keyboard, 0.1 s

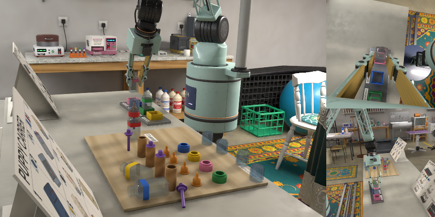R -115 293 1532, -19 89 41, 91 0 42, 36. Base. Camera 418, 1 26 96, 100 -3 0

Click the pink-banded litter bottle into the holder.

> f9 x10
